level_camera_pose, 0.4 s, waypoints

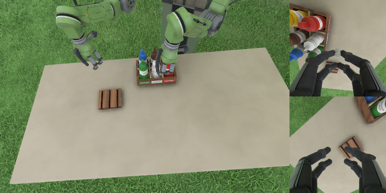R -295 620 529, 1 100 2, 86 0 -51, 34, tips 19 -25 146, 18 25 146, -18 25 146, -18 -24 146. L 48 619 467, -20 98 -7, 27 -1 -96, 10, tips 19 12 146, 18 -13 146, -18 -6 146, -18 5 146. Base. Camera 1595, -5 88 47, 100 5 0
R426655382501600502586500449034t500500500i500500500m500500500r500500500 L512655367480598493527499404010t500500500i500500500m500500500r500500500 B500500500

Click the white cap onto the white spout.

Ri500501500 L503654388480598495524500403000t500493497i500510496m500508496r500492496
